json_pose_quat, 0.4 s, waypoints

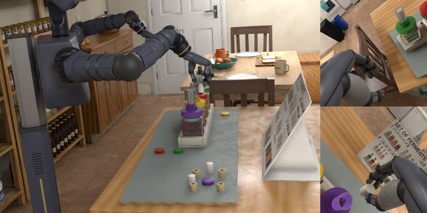R 543 -276 262, 0 0 -100, 99 -12 0, 14, tips 14 31 125, 25 61 126, 6 59 124, -10 42 56, -22 42 51. L 500 320 284, 0 0 -100, -94 34 0, 32, tips 15 -23 125, 24 -70 126, 6 -70 126, -10 -40 66, -22 -39 60. Base. Camera 29 -1897 669, 20 94 -28, 97 -23 -8
{"right": {"position": [0.543, -0.276, 0.262], "rotation": [0.001, 0.749, 0.663, 0.002], "gripper": 0.014, "thumb": [0.014, 0.031, 0.125], "index": [0.025, 0.061, 0.126], "middle": [0.006, 0.059, 0.124], "ring": [-0.010, 0.042, 0.056], "little": [-0.022, 0.042, 0.051]}, "left": {"position": [0.500, 0.320, 0.284], "rotation": [0.000, 0.575, -0.818, -0.001], "gripper": 0.032, "thumb": [0.015, -0.023, 0.125], "index": [0.024, -0.070, 0.126], "middle": [0.006, -0.070, 0.126], "ring": [-0.010, -0.040, 0.066], "little": [-0.022, -0.039, 0.060]}, "base": [0.000, 0.000, 0.000]}

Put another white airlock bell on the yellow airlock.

{"right": {"position": [0.555, -0.168, 0.300], "rotation": [0.000, 0.749, 0.663, 0.001], "gripper": 0.000, "thumb": [0.017, 0.046, 0.121], "index": [0.023, 0.050, 0.122], "middle": [0.006, 0.056, 0.123], "ring": [-0.010, 0.043, 0.056], "little": [-0.021, 0.041, 0.051]}, "left": {"position": [0.500, 0.320, 0.285], "little": [-0.021, -0.039, 0.060]}}
